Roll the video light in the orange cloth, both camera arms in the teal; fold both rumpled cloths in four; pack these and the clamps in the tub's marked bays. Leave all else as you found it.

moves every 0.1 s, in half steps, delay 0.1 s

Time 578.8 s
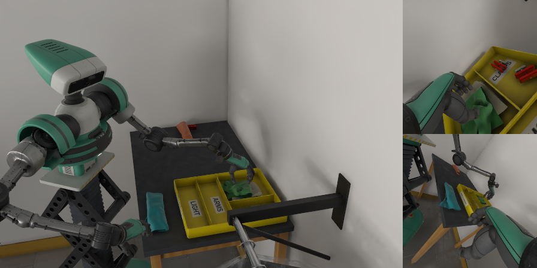C528 R435735492512597523543474586068t515505625i521588625m504589626r487589622l473589609e344671466 L536749596507600500400507507046t515484624i521423625m504423625r487422621l473421609e440720645

L502506516498484521500t500497500i500502500r500502500
L500510517498482527500t500495500i500503500
L499510518499480528500t500502500i499500500m500501500
L499508518499480528500i499500500
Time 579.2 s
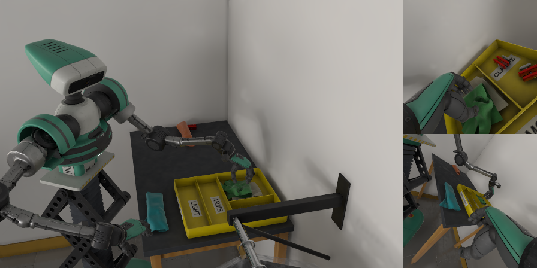C528 R436735492512597523543474586068t515505625i521588625m504589626r487589622l473589609e344671466 L536750599493600499400493497038t515479624i521426625m504425625r487425621l473422609e443716642

L499506516500484523500i500499500
L500504510499490516500
L499502506499494508500
hold
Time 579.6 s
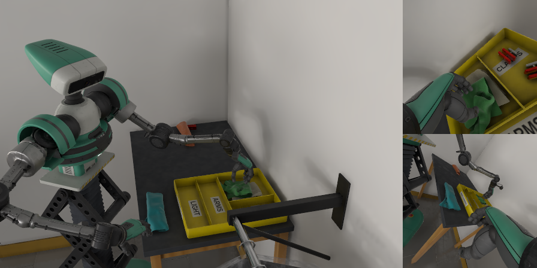C528 R436735492512597523543474586068t515505625i521588625m504589626r487589622l473589609e344671466 L536752602477597497404477486040t515480624i521426625m504425625r487425621l473422609e447711638

hold
hold
L503506500501502502500
L507512500501502504500
L509518498499504508500
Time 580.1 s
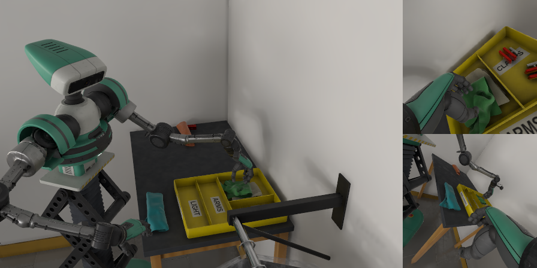C528 R436735492512596523543474586068t515505625i521588625m504589626r487589622l473589609e344671466 L535752602476597496404475485040t515480624i521425625m504425625r487425621l473422609e448711638

L508522497497504510500
L505526496498504511500
L502526496500504510500
L502520499499504508500
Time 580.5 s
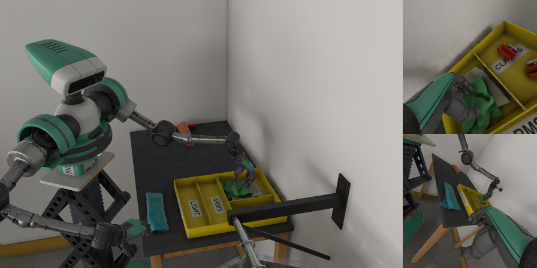C528 R436735492512597523543474586068t515505625i521588625m504589626r487589622l473589609e344671466 L537757602469595496406469488040t515480624i521425625m504425625r487425621l473422609e451706635

L502512499499502506500
L500506500
hold
hold
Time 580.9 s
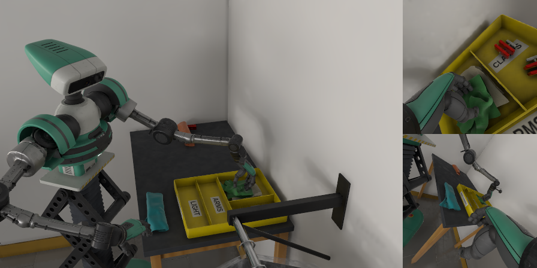C528 R436735492512597523543474586068t515505625i521588625m504589626r487589622l473589609e344671466 L537760602465593497407465490040t515480624i521425625m504425625r487425621l473422609e453703633

hold
L494500495t500497500i500503500m500502500r500503500l500504500
L490502490t500495500i500505500m500505500r500505500l500506500
L486502488i500505500l500506500
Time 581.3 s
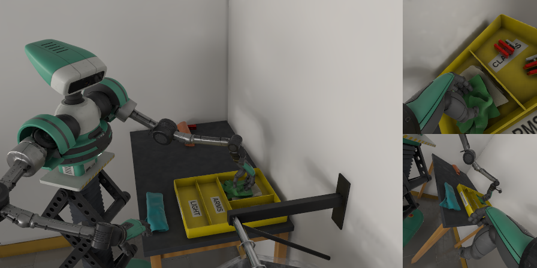C528 R436735492512597523543474586068t515505625i521588625m504589626r487589622l473589609e344671466 L536760601465594497407465489037t515479624i521427625m504426625r488426621l473425609e452704633

L487502490t500496500i500505500m500505500r500505500l500506500
Lt500496500i500505500m500505500r500505500l500505500
L496500498t500496500i500505500m500505500r500505500l500505500
Lt500496500i500506500m500505500r500505500l500505500
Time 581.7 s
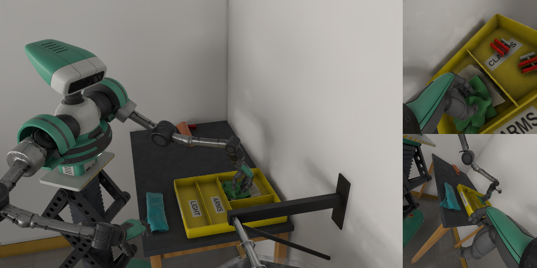C528 R436735492512596523543474586068t515505625i521588625m504589626r487589622l473589609e344671466 L534760599465594497407465489025t515474624i521434626m504433625r488433621l473432609e451706633

Lt500496500i500506500m500505500r500505500l500504500
L500500500t500496500i500506500m500505500r500505500l500504500
Lt500496500i500506500m500505500r500505500l500504500
Lt500495500i500506500m500505500r500505500l500504500
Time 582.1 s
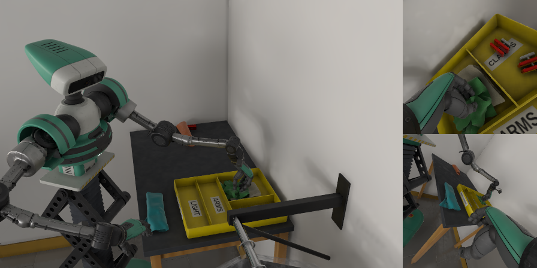C528 R436735492512596523543474586068t515505625i521588625m504589626r487589622l473589609e344671466 L534760599465594497407465489014t515469624i521441626m504439625r488439621l473438609e451706633

Lt500495500i500506500m500505500r500505500l500504500
Lt500495500i500507500m500505500r500505500l500504500
Lt500495500i500507499m500505500r500505500l500504500
Lt500495500i500507498m500505500r500505500l500504500
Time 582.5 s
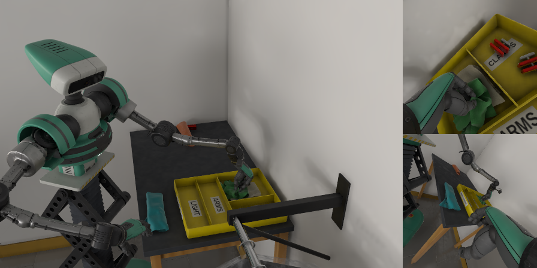C528 R436735492512596523543474586068t515505625i521588625m504589626r487589622l473589609e344671466 L534760599465594497407465489002t515464625i521448626m504445625r487446622l473443609e451706633

Lt500494500m500506500r500505500l500504500
Lt500492500m500506500r500505500l500504500
Lt500492498m501502499l500505500
Lt501485495i499508497m501504497
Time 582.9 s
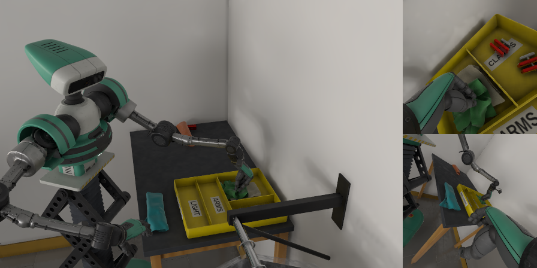C528 R436735492512596523543474586068t515505625i521588625m504589626r487589622l473589609e344671466 L534760599465594497407465489000t515463627i522449626m503449627r487452622l473448609e451706633

Lt501480492i498511495m501506496
Lt501479492i498512495
hold
hold
hold
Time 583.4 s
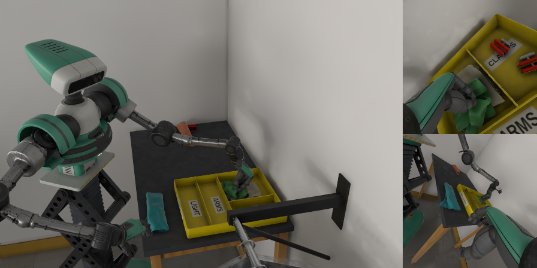C528 R436735492512596523543474586068t515505625i521588625m504589626r487589622l473589609e344671466 L534760599465594497407465489000t515462626i520449626m504450626r487453622l473451609e451706633

hold
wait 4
L499490498499500496500
L496480498500500490500
L493472498502500483500e483528530
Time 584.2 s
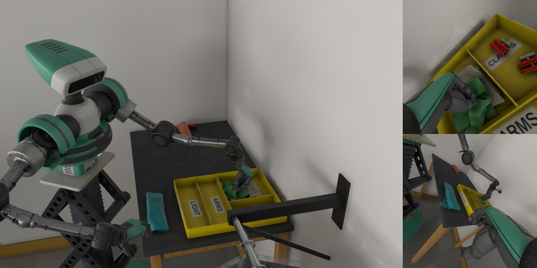C528 R436735492512596523543474586068t515505625i521588625m504589626r487589622l473589609e344671466 L534760599466594496407466490000t515462626i520449626m504450626r487453622l473451609e450707633

L492468496502500479500e481530534
L490464497502498473500e475532534
L489464496503500470500e470534530
L491464494506500468500t502480493
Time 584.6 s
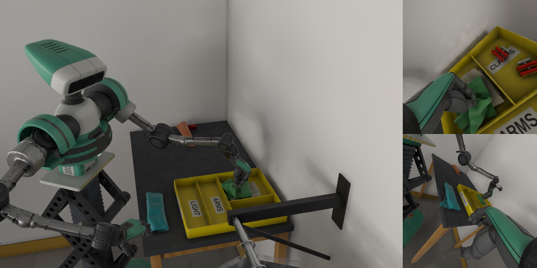C528 R436735492512596523543474586068t515505625i521588625m504589626r487589622l473589609e344671466 L533754598480598497403480489000t515462626i520449626m504450626r487453622l473451609e446713640

L492466496505500466500
L495464496505500466500
L494468499503500468500
L497472500504500475500
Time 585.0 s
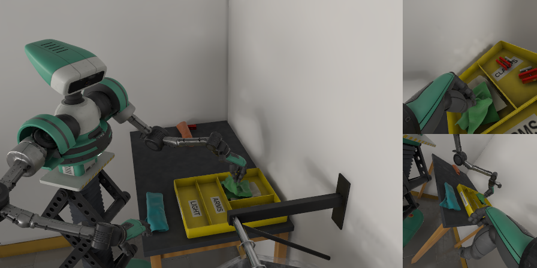C528 R436735492512596523543474586068t515505625i521588625m504589626r487589622l473589609e344671466 L532747597500600500401500489000t515462626i520449626m504450626r487453622l473451609e440719645

L497482500502500483500
L500490500501500492500
hold
hold
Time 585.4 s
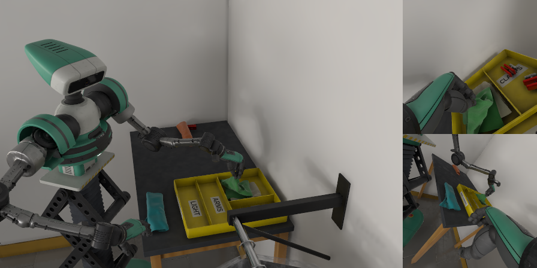C528 R436735492512596523543474586068t515505625i521588625m504589626r487589622l473589609e344671466 L532742597517599502402517489000t515462626i520449626m504450626r487453622l473451609e437721648

L500500500500500500500
hold
hold
hold
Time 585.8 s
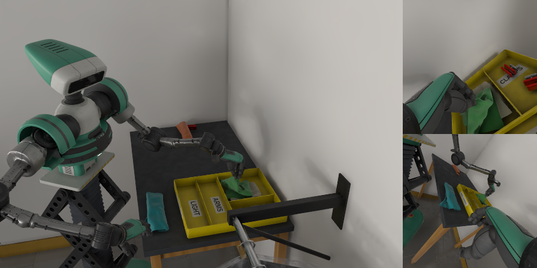C528 R436735492512597523543474586068t515505625i521588625m504589626r487589622l473589609e344671466 L532742597517599502402517489000t515462626i520449626m504450626r487453622l473451609e437721648

hold
hold
L504492505500500497500
L508486507500502493500
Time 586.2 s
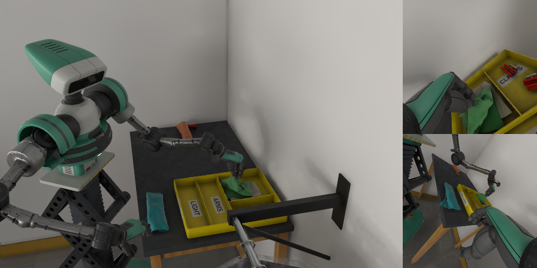C528 R436735492512597523543474586068t515505625i521588625m504589626r487589622l473589609e344671466 L532742597517599502402517489000t515462626i520449626m504450626r487453622l473451609e437721648

L514480509500504490500
L518478511502504489500
L522478513503504488500
L522482513502504486500
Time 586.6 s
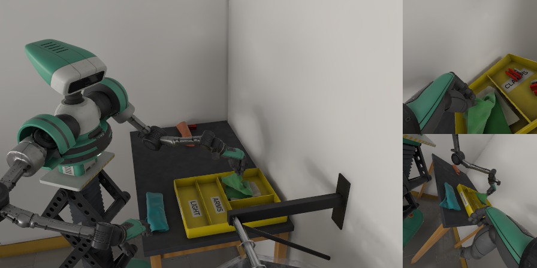C528 R436735492512596523543474586068t515505625i521588625m504589626r487589622l473589609e344671466 L535738599524597502403524491000t515462626i520449626m504450626r487453622l473451609e438721650

L524484512500506487500
L526486511500506487500
L523490510500504490500
L516494508500502493500
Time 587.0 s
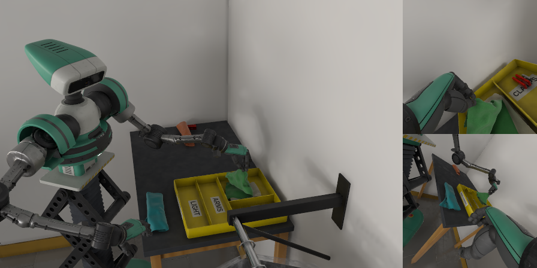C528 R436735492512596523543474586068t515505625i521588625m504589626r487589622l473589609e344671466 L541735601532595502406532495000t515462626i520449626m504450626r487453622l473451609e438720652

hold
L503498500
hold
L500500500
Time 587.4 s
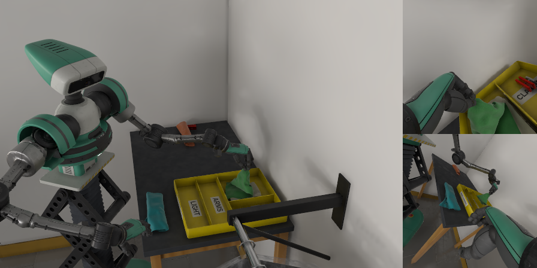C528 R436735492512597523543474586068t515505625i521588625m504589626r487589622l473589609e344671466 L542735602534594501406534496000t515462626i520449626m504450626r487453622l473451609e439720653

hold
hold
hold
hold
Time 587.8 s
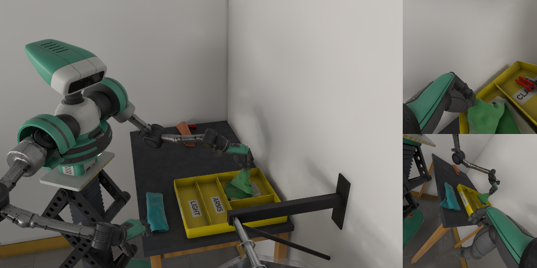C528 R436735492512597523543474586068t515505625i521588625m504589626r487589622l473589609e344671466 L542735602534594501406534496000t515462626i520449626m504450625r487453622l473451609e439720653

hold
hold
hold
hold
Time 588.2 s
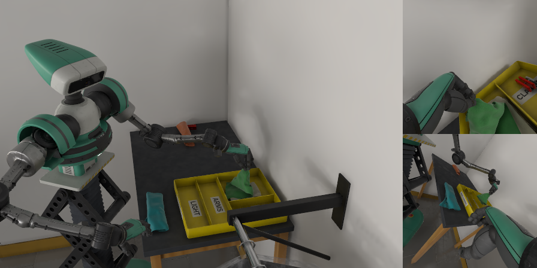C528 R436735492512596523543474586068t515505625i521588625m504589626r487589622l473589609e344671466 L542735602534594501406534496000t515462626i520449626m504450625r487453622l473451609e439720653

L492502493502498499500
L483506488500496497500
L474512479502492496500
L470516477501490494500
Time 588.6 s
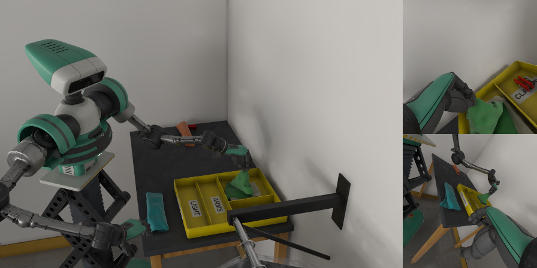C528 R436735492512597523543474586068t515505625i521588625m504589626r487589622l473589609e344671466 L540736601535594502407535494000t515462626i520449626m504450626r487453622l473451609e438720652

L466520475501490494500
L468520477502490496500
L468522477502490496500
L468524477500490497500
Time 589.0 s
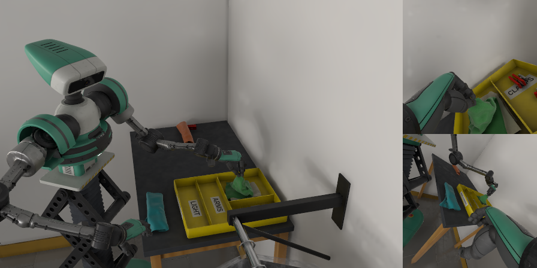C528 R436735492512597523543474586068t515505625i521588625m504589626r487589622l473589609e344671466 L534739596538592506409539488000t515462626i520449626m504450626r487453622l473451609e434724649

L468528481500490497500
L471528482502490496500
L474530485502492496500
L476532485502494496500e486508495
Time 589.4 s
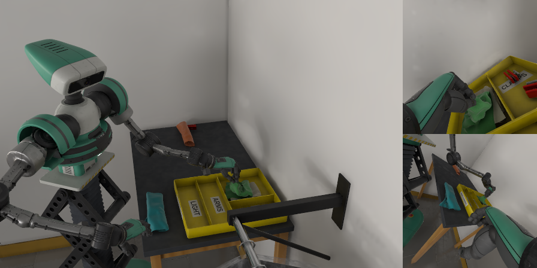C528 R436735492512597523543474586068t515505625i521588625m504589626r487589622l473589609e344671466 L528745592540591509411541481000t515462626i520449626m504450626r487453622l473451609e430727646

L479532488500494497500
L481532492500494497500
L485526494500496497500
L491520494
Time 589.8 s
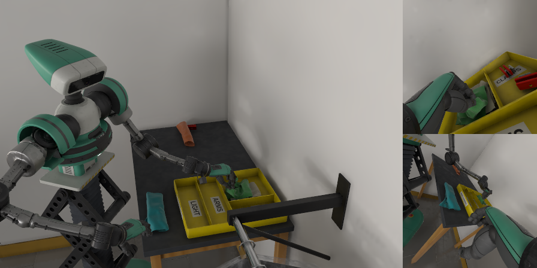C528 R436735492512597523543474586068t515505625i521588625m504589626r487589622l473589609e344671466 L524751590542590511413543478000t514462626i520449626m504450626r487453622l473451609e427729644

L495510496
hold
hold
hold
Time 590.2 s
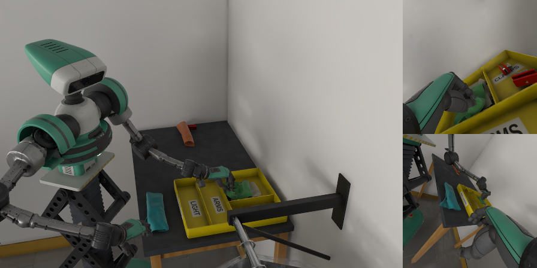C528 R436735492512597523543474586068t515505625i521588625m504589626r487589622l473589609e344671466 L523753589542590511413544478000t514462626i520449626m504450626r487453622l473451609e426729644

hold
L494502499500500497500
L488504497
L479506496500502497500
L475506494501502494500
L474508495502504493500
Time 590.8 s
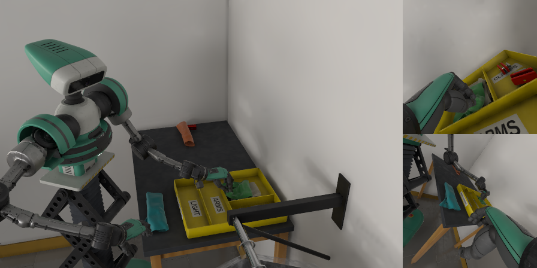C528 R436735492512596523543474586068t515505625i521588625m504589626r487589622l473589609e344671466 L521754589544589511413545478000t514462626i520449626m504450626r487453622l473451609e424730645

L475508494502506493500
L480506497501504494500
L486504498499504496500
hold
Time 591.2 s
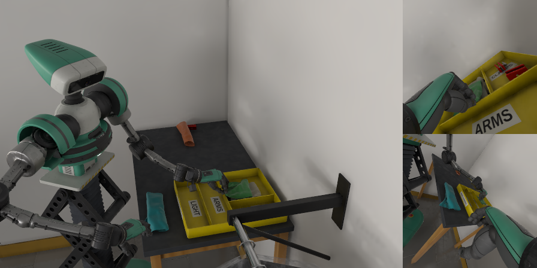C528 R436735492512596523543474586068t515505625i521588625m504589626r487589622l473589609e344671466 L516755588548587511415549481000t514462626i520449626m504450626r487453622l473451609e421731647

L497500500
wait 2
Lt502483494i500510496m500503498r500498500l499499501
Lt501494497i501499499m500495499r499491501l497492501
Lt501507499i500487501m500487500r500484501l499483501
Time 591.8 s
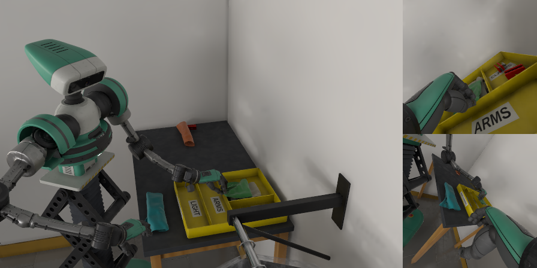C528 R436735492512596523543474586068t515505625i521588625m504589626r487589622l473589609e344671466 L515756587549587510415550482000t515462626i520449626m504450626r487453622l473451609e420732648

L500500500t500512499i500484500m500484500r500481501l501483500
Lt500514500i499486500m500487501r501488499
Lt500508500i500494499m500494500l501494499
hold
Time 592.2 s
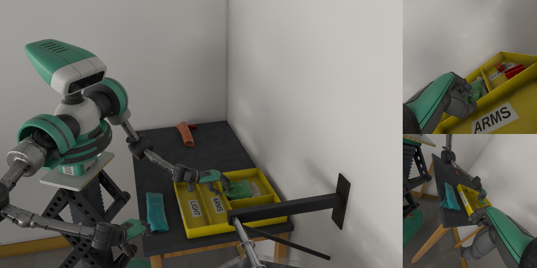C528 R436735492512596523543474586068t515505625i521588625m504589626r487589622l473589609e344671466 L515756587549587510415550482018t515469624i521436626m504436625r487435623l472434610e420732648

hold
hold
Lt500499500
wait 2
L498484501
L501470502501500502500
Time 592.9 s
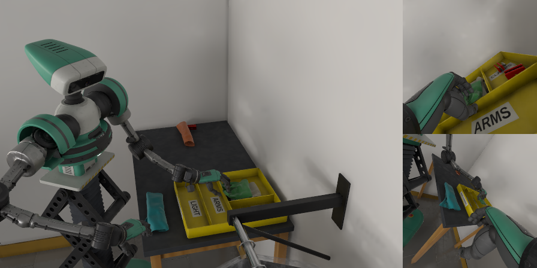C528 R436735492512596523543474586068t515505625i521588625m504589626r487589622l473589609e344671466 L515756587549587510415550482026t515473624i521433625m504432625r488432621l472430609e420732648

L506464505499502508500
L514470509498506517500
L530476517496510525500
L544482522496512531500e543478508
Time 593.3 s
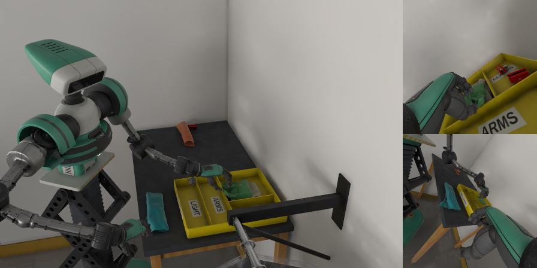C528 R435735492512596523543474586068t515505625i521588625m504589626r487589622l473589609e344671466 L517749589542590508411543484026t515473624i521433625m504432625r488432621l472430609e422731648

L552486526496512531500
L553492528496510531500
L551498524496508528500
L548504524496506525500
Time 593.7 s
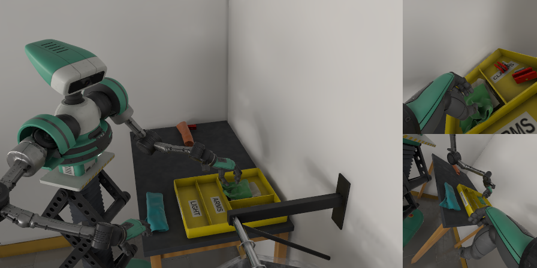C528 R436735492512597523543474586068t515505625i521588625m504589626r487589622l473589609e344671466 L526748594522597503403522491026t515473624i521433625m504432625r488432621l472430609e431726649

L546512525496506525500
L548518527496506525500
L540518523497504520500
L528514517498502514500
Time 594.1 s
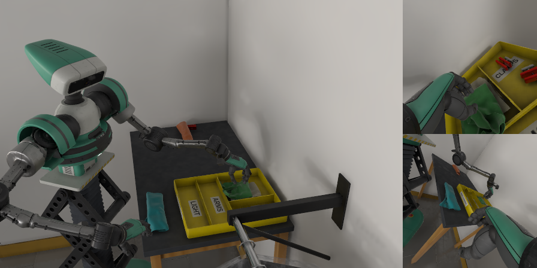C528 R436735492512597523543474586068t515505625i521588625m504589626r487589622l473589609e344671466 L536751599505600501400505495026t515473624i521433625m504432625r488432621l472430609e439720646

L513508508
hold
hold
hold
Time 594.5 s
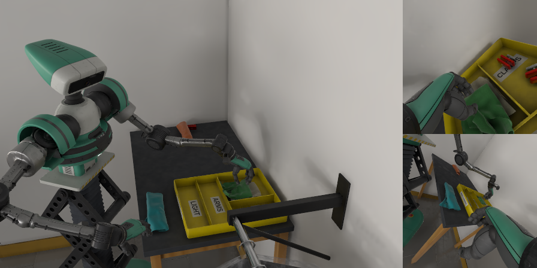C528 R436735492512597523543474586068t515505625i521588625m504589626r487589622l473589609e344671466 L538752600500600500400500495026t515473624i521433625m504432625r488432621l472430609e443717644

hold
L502506506t500495500i500504500m500505500r500505500l500505500
L503512510500502500500
L505518514i500504500m500505500r500505500l500505500
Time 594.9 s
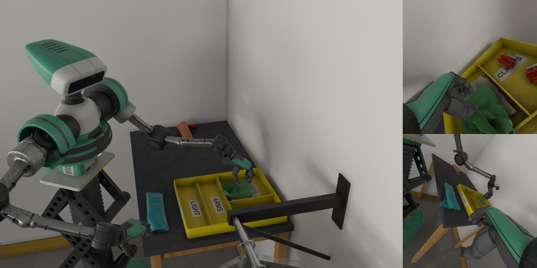C528 R436735492512596523543474586068t515505625i521588625m504589626r487589622l473589609e344671466 L538753601500600500400500495021t515471624i521435625m504435625r488435621l472432609e442717645

L504522512m500501500r500503500l500504500
L503526510t500496499i500502500m500501500
L503526508t500499500m500502500
L502526506t500498500m500501500
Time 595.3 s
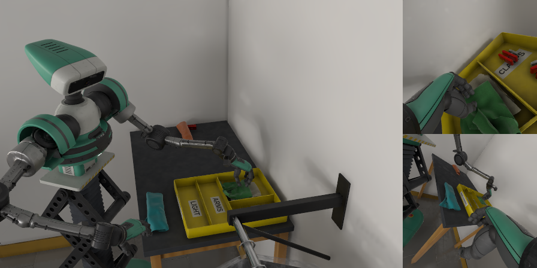C528 R436735492512596523543474586068t515505625i521588625m504589626r487589622l473589609e344671466 L539758603500600500400500496014t515467624i521438625m504438625r488439621l472437609e442718646

L501526502t500493498i500504499m500502499
L500522500t500499500i500501500r500503500l500502500
L500514500t500496499i500503500m500502500r500505500l500505500
L498508501t501492498i500504499m500503500
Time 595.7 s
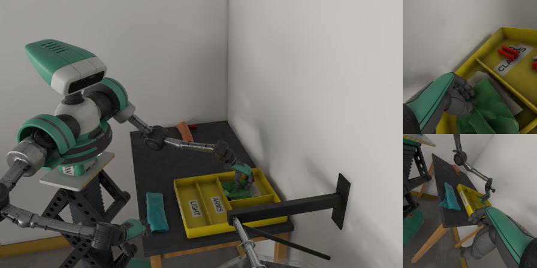C528 R436735492512596523543474586068t515505625i521588625m504589626r487589622l473589609e344671466 L540762603500600500400500496008t515464623i521440625m504440624r488440622l472439609e441718645

Lt501490497i500506498m500503499r500503500
Lt500495499i500503499r500503500l500502500
Lt500501500i499500500m500501500l500502500
Lt499504502i500499501m500500501
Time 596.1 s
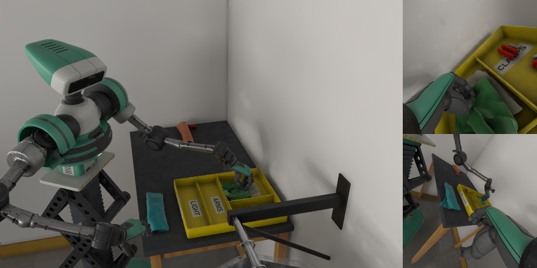C528 R436735492512597523543474586068t515505625i521588625m504589626r487589622l473589609e344671466 L539763603500600500400500496000t516456622i521444624m504443624r488445622l472443609e441718645

L506500501t499505502i500498501
L511500502r500501500l500501500
L516498501r500502500l500502500
L517500502
